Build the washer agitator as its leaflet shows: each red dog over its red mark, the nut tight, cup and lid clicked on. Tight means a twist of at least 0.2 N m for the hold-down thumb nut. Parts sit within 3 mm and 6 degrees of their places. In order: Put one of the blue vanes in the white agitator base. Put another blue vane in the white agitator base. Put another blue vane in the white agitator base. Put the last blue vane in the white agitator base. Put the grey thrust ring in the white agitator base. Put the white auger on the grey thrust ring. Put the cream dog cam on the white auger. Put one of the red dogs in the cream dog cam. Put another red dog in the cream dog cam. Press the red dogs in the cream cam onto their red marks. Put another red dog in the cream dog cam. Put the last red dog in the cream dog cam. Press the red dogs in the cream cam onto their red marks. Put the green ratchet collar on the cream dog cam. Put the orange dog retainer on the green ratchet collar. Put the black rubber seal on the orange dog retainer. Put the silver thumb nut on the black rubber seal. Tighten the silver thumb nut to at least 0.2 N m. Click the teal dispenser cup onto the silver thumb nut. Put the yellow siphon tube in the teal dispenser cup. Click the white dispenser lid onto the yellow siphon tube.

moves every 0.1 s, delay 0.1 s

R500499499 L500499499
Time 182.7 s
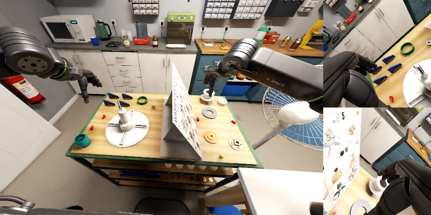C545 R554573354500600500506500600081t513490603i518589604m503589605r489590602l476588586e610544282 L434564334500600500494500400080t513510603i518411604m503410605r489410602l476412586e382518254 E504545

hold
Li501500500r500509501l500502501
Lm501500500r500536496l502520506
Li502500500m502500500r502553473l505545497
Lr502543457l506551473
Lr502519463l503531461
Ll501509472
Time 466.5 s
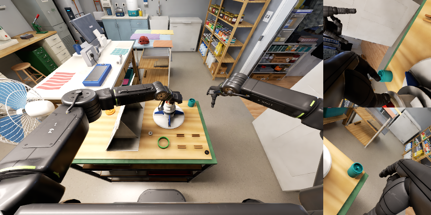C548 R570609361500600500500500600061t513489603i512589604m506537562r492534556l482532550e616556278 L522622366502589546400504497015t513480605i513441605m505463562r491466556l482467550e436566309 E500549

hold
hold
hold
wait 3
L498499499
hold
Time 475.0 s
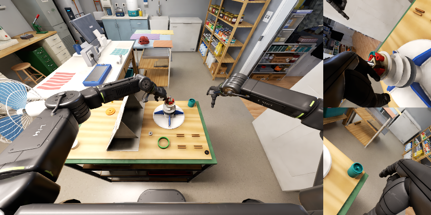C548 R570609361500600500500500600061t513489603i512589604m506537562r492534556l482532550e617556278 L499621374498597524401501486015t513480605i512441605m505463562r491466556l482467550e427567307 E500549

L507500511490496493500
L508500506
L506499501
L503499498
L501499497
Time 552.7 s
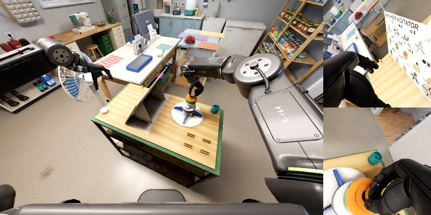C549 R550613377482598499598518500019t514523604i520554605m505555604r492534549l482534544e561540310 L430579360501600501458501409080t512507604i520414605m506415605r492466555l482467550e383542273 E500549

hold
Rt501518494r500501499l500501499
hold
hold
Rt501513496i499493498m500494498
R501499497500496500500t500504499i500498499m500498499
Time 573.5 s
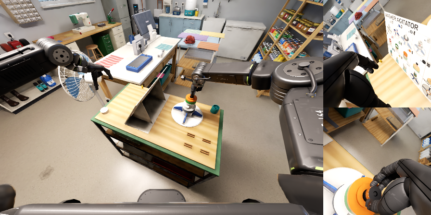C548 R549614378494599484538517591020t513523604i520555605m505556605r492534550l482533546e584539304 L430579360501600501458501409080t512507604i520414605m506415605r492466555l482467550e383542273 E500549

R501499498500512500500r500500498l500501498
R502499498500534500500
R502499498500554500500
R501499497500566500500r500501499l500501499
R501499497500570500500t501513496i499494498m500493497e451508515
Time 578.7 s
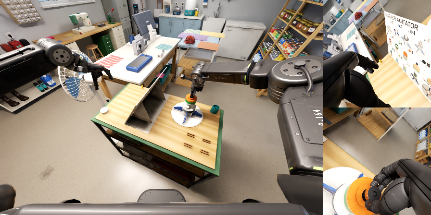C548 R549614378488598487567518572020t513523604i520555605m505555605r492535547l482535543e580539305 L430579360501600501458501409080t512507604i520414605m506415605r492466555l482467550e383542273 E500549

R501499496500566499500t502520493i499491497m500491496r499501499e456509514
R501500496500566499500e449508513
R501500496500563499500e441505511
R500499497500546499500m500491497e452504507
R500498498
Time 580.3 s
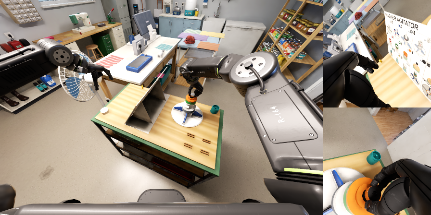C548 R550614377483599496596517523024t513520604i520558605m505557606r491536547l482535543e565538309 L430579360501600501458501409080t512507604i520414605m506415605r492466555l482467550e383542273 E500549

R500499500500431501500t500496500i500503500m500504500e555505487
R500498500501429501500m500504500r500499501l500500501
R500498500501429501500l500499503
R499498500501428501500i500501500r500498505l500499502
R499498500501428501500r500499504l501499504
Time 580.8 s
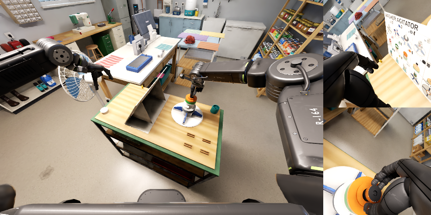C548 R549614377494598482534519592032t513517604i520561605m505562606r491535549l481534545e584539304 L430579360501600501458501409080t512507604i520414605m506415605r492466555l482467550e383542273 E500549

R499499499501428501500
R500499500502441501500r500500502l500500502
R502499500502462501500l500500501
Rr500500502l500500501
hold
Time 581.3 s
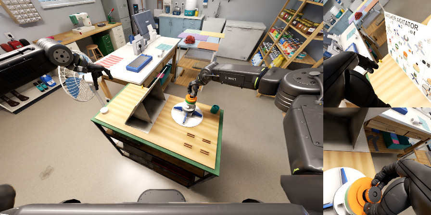C548 R549614378507598483465518592032t513517604i520561605m505562606r491534553l482533548e591545301 L430579360501600501458501409080t512507604i520414605m506415605r492466555l482467550e383542273 E500549

Rr500500502l500500501
hold
Rl501500501
Rt500502500i500497500m500496499r500500501l501499501
Rt500504500i500495500m500494499
R500499499500501500500t500504500i500495500m500495500
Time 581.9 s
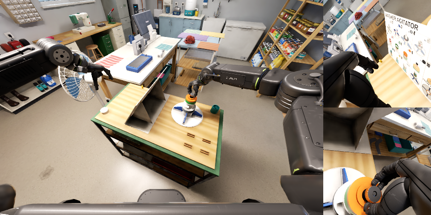C548 R549614378507598484463518591028t513518604i520559605m505558605r491534555l482533550e591545301 L430579360501600501458501409080t512507604i520414605m506415605r492466555l482467550e383542273 E500549

R500499499500502500500t500504500i500495500m500496500
R500499498500506500500t500503500i500496500m500496500
R501499498500516500500t500499500i500499500m500499500
R501500498500528500500t501507499i499496499m500497499r500500499l500500499
R501500498500537500500t502515496i499492498m500493497r500500497l500500498
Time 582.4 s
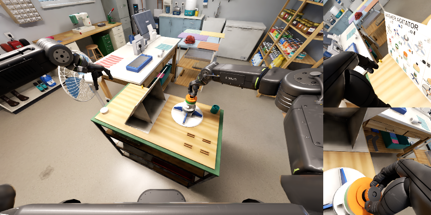C548 R549614378504598483477518596022t513521604i520556606m505556606r491534555l482533550e591544301 L430579360501600501458501409080t512507604i520414605m506415605r492466555l482467550e383542273 E500549

R501499498500539500500t502520494i498490497m500490496l501500498
R501499498501530500500t502518494l501500498
Rt502519494i498488496m500488496r500500498l501501498
Rr500500498
Rt503519494r500500498l500500498
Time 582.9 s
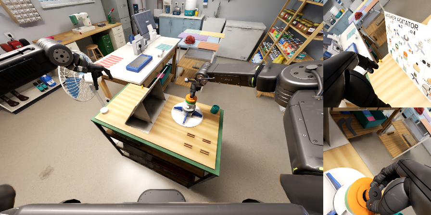C549 R549614378497599483513517598019t511523604i520554605m506555605r492534552l483533547e588540302 L430579360501600501458501409080t512507604i520414605m506415605r492466555l482467550e383542273 E500549

R501499498t504518494i498490497m499489496r500500498l500500498
hold
R501499498499511500500t503516495i498491497m499490496r500501498l500500498
R501499498499531500500m500491496r500501498l500501498
R501499497499549500500
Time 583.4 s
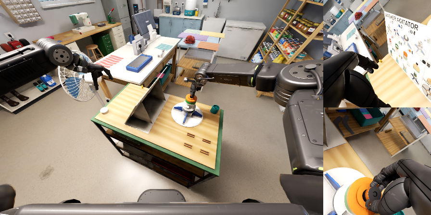C548 R549614378495598483525518595019t513523604i520554605m505555605r492534549l482534544e586540303 L430579360501600501458501409080t512507604i520414605m506415605r492466555l482467550e383542273 E500549

R501499497500560500500t502515496m500491497r500501499e466497513
R501499497501565499500
R501499497501566499500t502517495r500501499l500501499
R501499496500566499500e453511515
R501500495499566499500e444510514
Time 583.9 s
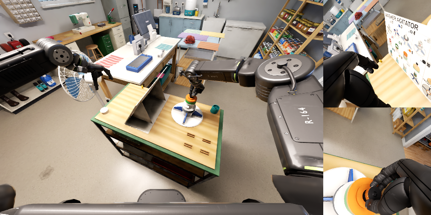C548 R549614378483598494592518534019t513523604i520554605m505554605r492536547l482535542e572540308 L430579360501600501458501409080t512507604i520414605m506415605r492466555l482467550e383542273 E500549

R500499496500556499500e445505510
R499498497501536499500e460503506
hold
R499499498t501516495m500492497
hold
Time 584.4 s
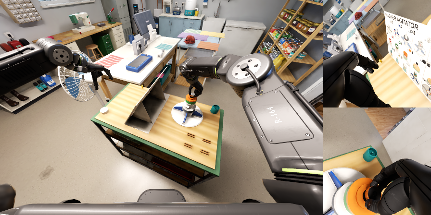C549 R549613377483598501598517495019t513523604i520554605m505554605r492536547l482535542e559540310 L430579360501600501458501409080t512507604i520414605m506415605r492466555l482467550e383542273 E500549

hold
Rt501512497i499493499m500494498
R500499498499496501500t500504499i500498499m500498499
R500500498499477501500t500499500i500500499m500501500
R500500499499456501500t500498500i500501500e528488495
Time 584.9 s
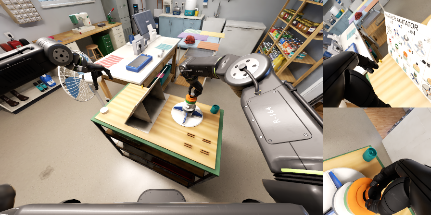C548 R549614378483598500598517501021t513522604i520556605m505556606r492536547l482535542e560540310 L430579360501600501458501409080t512507604i520414605m506415605r492466555l482467550e383542273 E500549

R500500500500439500500t500498500i499501500m500501500e541488492
R499499500500432501500t500497500i500502500m500502500e552499489
R498499500500429501500t500495500i500504500m500506500r500499501l500499501e555509487
R499498500500429501500t500497500i500504499r500498503l501498502
R499498500501428501500t500498500i500503500m501504499r500499505l500499503
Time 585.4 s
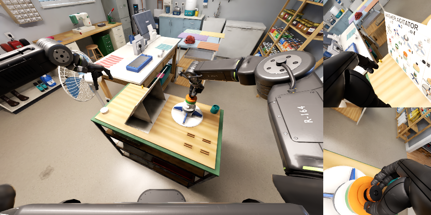C548 R549614378491598483552519583032t513517604i520561605m505562606r492534549l482534544e578539306 L430579360501600501458501409080t512507604i520414605m506415605r492466555l482467550e383542273 E500549

R500498500501428501500i500501500m501501499r500499504l500499503
R499498499501428501500m500499500l500499505
R500499499501432501500r500500502
R501499500502451501500r500500502
R502499500502472501500
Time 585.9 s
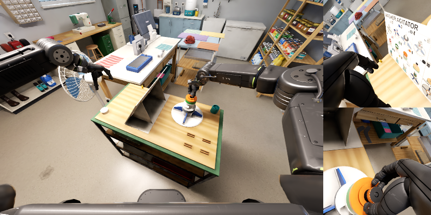C548 R548614378506598482472519594032t513517604i520562605m505562605r492534553l482533549e590545302 L430579360501600501458501409080t512507604i520414605m506415605r492466555l482467550e383542274 E500549

Rr500500502l501500501
hold
hold
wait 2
Rt500505500i500495500m500495500
R500500499500501500500
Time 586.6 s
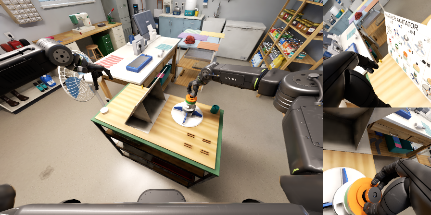C548 R549614378507598484463518591032t513517604i520562605m505561605r492534555l483533550e591546301 L430579360501600501458501409080t512507604i520414605m506415605r492466555l482467550e383542274 E500549

R500500499500503500500i500495500m500495500
R500499499500507500500t500499500i500495500m500495500
R501499499500525500500t500504499i499499500m500498499
R501500499500544500500t501513497i499496499m500496498r500500498l500500498
R502499498500560500500t502520494i499493497m500492496
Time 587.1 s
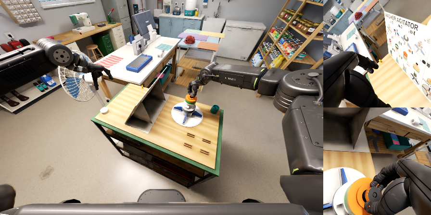C548 R549614378505598482477518596022t512521604i520555605m505556605r492534555l483533550e589543302 L430579360501600501458501409080t512507604i520414605m506415605r492466555l482467550e383542273 E500549

R503499498501567500500t502519494i499492497m500491496r500500497
R503499499501570500500t502519494i499491497m500489496l501500498e466492514
R503499499501571499500t502518495r500500498
R503499498501571499500r500500498l501500498
R503499497500571499500t503519494m499489496r500500498l500500498e454508515
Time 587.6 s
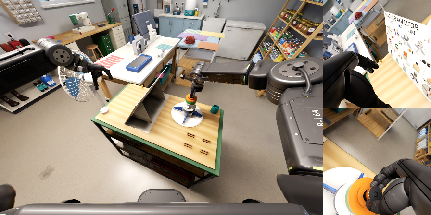C548 R549614378488598486563519576019t512523604i520554604m506556605r492534551l483533547e578540306 L430579360501600501458501409080t512507604i520414605m506415605r492466555l482467550e383542273 E500549

R502500496500571499500e448510514
R502500495499567499500r500500498l500500498e440505511
R501499496500548499500e450503508
R500498497501527499500
R500498498
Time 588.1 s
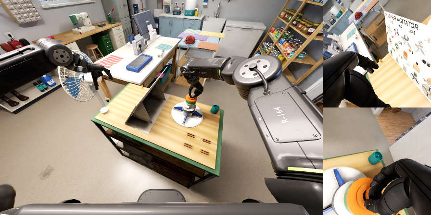C549 R550614378482598499598518501019t514523604i520554604m505555605r492533549l483533544e560541310 L430579360501600501458501409080t512507604i520414605m506415605r492466555l482467550e383542273 E500549

Rt500519493r499501499l500501499
hold
Rt500513496i499495499m500493498
Rt500507499i500498500m500497499
Rt501500500i500499500m500499500r501499500l500499500
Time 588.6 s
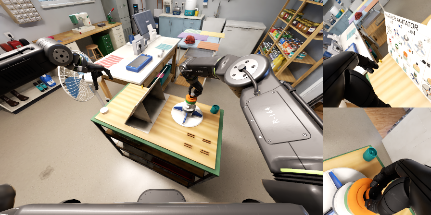C548 R549614378483598501598517495021t514522604i520555605m506556605r491534548l482534543e559541310 L430579360501600501458501409080t512507604i520414605m506415605r492466555l482467550e383542273 E500549

R500499497500488501500t500499500i500500499m500500499
R500499498500467501500t500499500i500501500m500501500e523490496
R500499498500447500500t500498500i500502500m500502500
R500499499500435500500t500497500i500502500m500502500e546492490
R499499499500430500500t500496500i500503500m500503500e554506488
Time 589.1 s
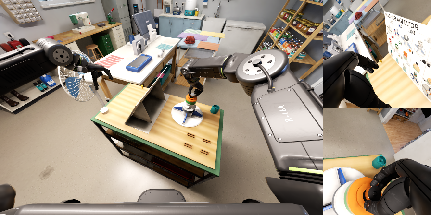C548 R549614377484598492590518540026t514520604i521558605m506558605r492533548l482533543e568536308 L430579360501600501458501409080t512507604i520414605m506415605r492466555l482467550e383542273 E500549

R499498500500429501500
R500498501501428501500t500499500
R500498500501428501500r499500501l500500501
R499499499501428501500t499500500m500501500l500500502
R499498499501429501500i499501500r499500504l501500503
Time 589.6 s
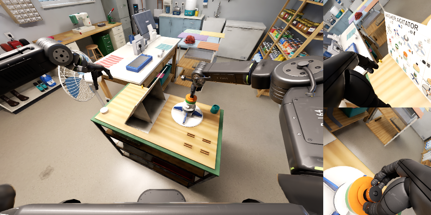C548 R548614377500598481505519598031t513517604i521560605m506561605r492533549l482533545e586540303 L430579360501600501458501409080t512507604i520414605m506415605r492466555l482467550e383542274 E500549

R500499500502441501500l500501504
R502499500502462501500r500499503l500500503
Ri500501500r500501503
Rr500501503l500500501
Rl501500501
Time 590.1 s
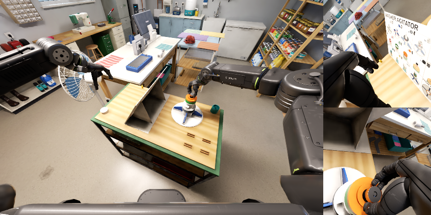C548 R549614378507598484463518591032t513517604i520561605m506561605r492534554l482533548e591545301 L430579360501600501458501409080t512507604i520414605m506415605r492466555l482467550e383542273 E500549

Rl501500501
Rr500500501l500500501
Rl500500501
Lm500499500r500501501
R500499499 Lt501502499i499498499m499498500r500502510l501502505
Lt501503499i498497499m498497500r499493532l500500522
Lt500503499i498497499m498497500r497466545l497480538
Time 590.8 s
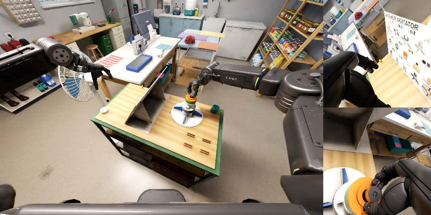C548 R549613378507598484463518591032t513517604i520561605m506561605r492534556l482533550e591545301 L430579360501600501458501409080t513508604i519413605m505413605r491468569l483470558e383542274 E500549

Lr498445534l492451532
Lr499458514l493447512
Lt500501500m500499500r500479500l497466496
Lr500490498l501489495
Ll501496498
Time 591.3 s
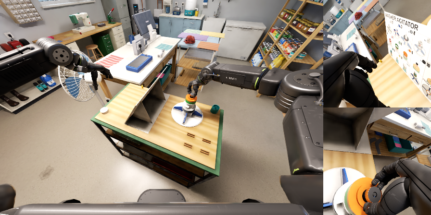C548 R549613378507598484463518591032t513517604i520561605m506561605r492534556l482533550e591545301 L430579360501600501458501409080t512511603i518411604m503411605r489415603l476414587e383542274 E500549

hold
L504500497500499499500
L518503488498495495500
L535506478495491489500
L548508470494487485500e500500500
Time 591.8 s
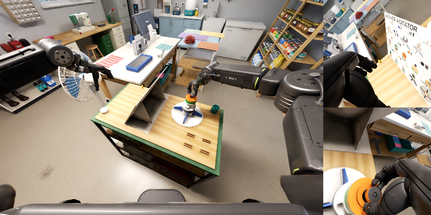C548 R549613378507598484463518591032t513517604i520561605m506561605r492534556l482533550e591545301 L437580356508600498464501407080t513511603i518411604m503410605r489411602l477412586e383543273 E500549

L554509467494485482500e500500500
L556509467494485481500
L558509469495485481500
L560508477496485480500
L562505485496485480500
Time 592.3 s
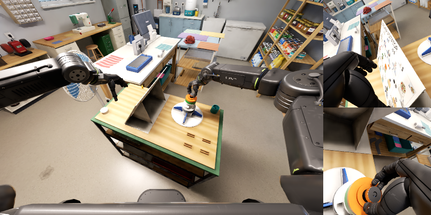C548 R549614378507598484463518591032t513517604i520561605m506561605r492534556l482533550e591545301 L458584346531595496483501402080t513511603i518411604m503410605r489411602l477412586e383544274 E500549

L565503493497485480500
L566501497498485480500e524504533
L567501499499485480500
L566502499500485480500
L562510503501484479500
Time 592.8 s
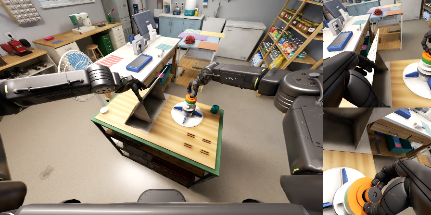C548 R549614378507598484463518591032t513517604i520561605m506561605r492534556l482533550e591545301 L484584345555584502504500400080t513511603i518411604m503410605r489410602l477412586e393546287 E500549

L556519507503484479500
L549532513503484479500
L543541517504484480500e535555521
L539548520505484480500e538561515
L538551521506484481500e541565509
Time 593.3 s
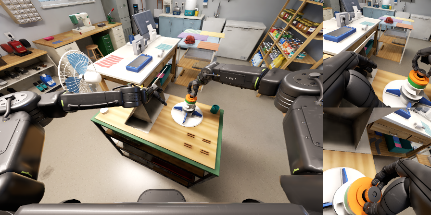C548 R549614378507598484463518591032t513517604i520561605m506561605r492534556l482533550e591545301 L505596351573565519525500403080t513511603i518411604m503410605r489410602l477412586e407564298 E500549

L537553521507484481500e545568503
L538553521508484481500e550576493
L538553521509484481500e556583481
L537552520508484483500e562584470
L534540519506488488500e560564472
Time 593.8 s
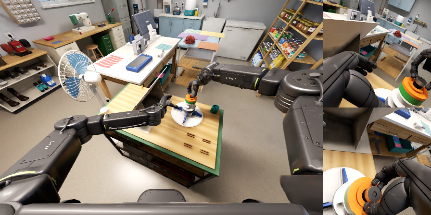C548 R549614378507598484463518591032t513517604i520561605m506561605r492534556l482533550e591545301 L523618362582540542546500411080t513511603i518411604m503410605r489410602l477412586e427593295 E500549

L531526518e553538483
L530514517e546515496
L528508517e541502503
L520504512
hold
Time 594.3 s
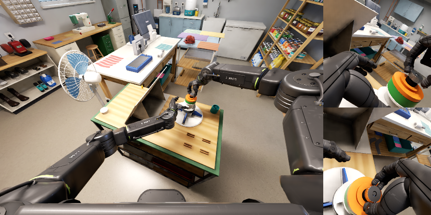C548 R549614378507598484463518591032t513517604i520561605m506561605r492534556l482533550e591545301 L534623368581535546550500413080t513511603i518411604m503410605r489410602l477412586e445602292 E500549

hold
L499499500
hold
hold
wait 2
L498499500
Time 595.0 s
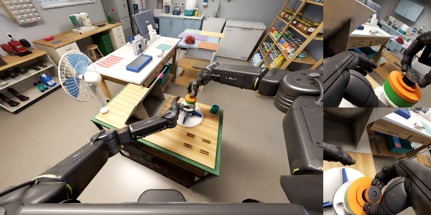C548 R549614378507598484463518591032t513517604i520561605m506561605r492534556l482533550e591545301 L535623369581536547550500413080t513511603i518411604m503410605r489410602l477412586e446602292 E500549

hold
hold
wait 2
L509500505
L519501511
L527502515
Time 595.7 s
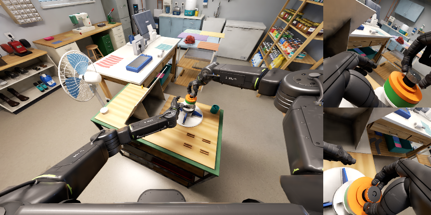C548 R549614378507598484463518591032t513517604i520561605m506561605r492534556l482533550e591545301 L536623371581536547550500413080t513511603i518411604m503410605r489410602l477412586e450602293 E500549

L529502517e541485508
L526502515500499500500e537483507
L520501511e531483507
L511500506
hold
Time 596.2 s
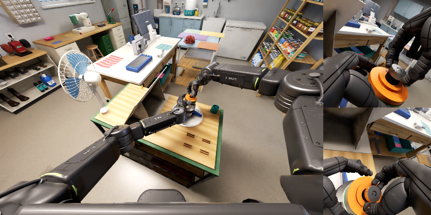C549 R549614378507598484463518591032t513517604i520561605m506561605r492534556l482533550e590545301 L547624377581536547550500414080t513511603i518411604m503410605r489410602l477412586e462596295 E500549

hold
hold
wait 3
L499498499
L499498498
hold
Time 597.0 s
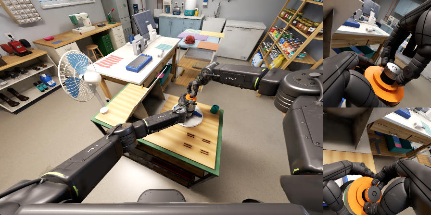C548 R549614378507598484463518591032t513517604i520561605m506561605r492534556l482533550e590545301 L548624377580536547551500414080t513511603i518411604m503410605r489410602l477412586e463596295 E500549

hold
hold
Lt500495501i500508501m500506500r500504500l500503502
hold
Lt500494501m500505500r500504500l500503502
Lt500495501m500501500r500504500l500503502
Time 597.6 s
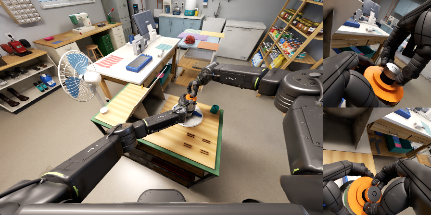C548 R549614378507598484463518591032t513517604i520561605m506561605r492534556l482533550e591545301 L548624377580536547551500414074t513504604i518419605m504416605r489415602l477416588e463596295 E500549

Lt500488502i500505501m500503501
Lt500498500i500501500m500501500
Lt500494500i500504500m500502500r500506500l500505502
Lt500492501i500507501m500503500
Lt500493501i500505501m500502500
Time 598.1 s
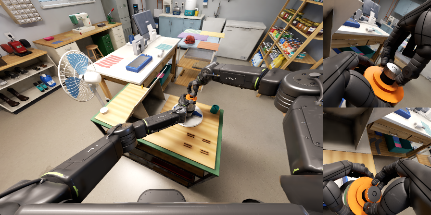C548 R549614378507598484463518591032t513517604i520561605m506561605r492534556l482533550e591545301 L548624377580536547551500414067t513499605i518420605m504419605r489422602l477422590e463596295 E500549

Lt500496500m500502500r500504500l500503501
Lt500498500i500504500m500501500
Lt500499500r500500499
Rt500503500i500498500m500497500 Lt500499500i500502500r500499500
Rt500505500i500496500m500495500 Lt500499500
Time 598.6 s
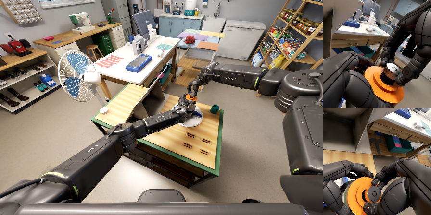C549 R549614378507598484463518591031t513518604i520561605m506561605r492534556l482533550e591545301 L548624377580536547551500414068t513501605i518421605m504420605r489423602l477424591e463596295 E500549

Ri500496500m500495500 Lt501500500m500499500r500501500
Rt499504500i500496500m500495500 Li500501500r501500500
Rt499504500i500496500m500495500
Rt500499500i500496500m500500499
Rt500507498i500498499m500496498
Rt502522492i499491497m499489495r500500498l500500498 Lr499500500
Rt504533486i498485495m499483493l501500498
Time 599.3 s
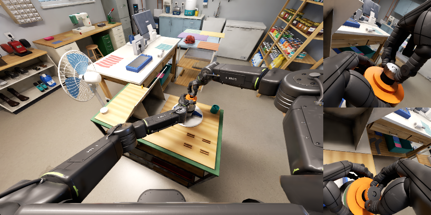C548 R549614378507598484463518591019t513523604i520555605m505554605r492534555l482533549e591545301 L548624377580536547551500414069t513501605i518421605m504419605r489422602l477424591e463596295 E500549

Rt503527489i498488496m499486494r500500497
Ri498487496l501501498
Rt502525490i498488496m500488495r500500498
Rt502524491i498489497r500500498l500500498
Rt501522492m500489496r500500498l500500498 Lt499500500
Rt501521492i498490497m499490496r500500498
R497499498t501520493i499491497r500500498l500500498
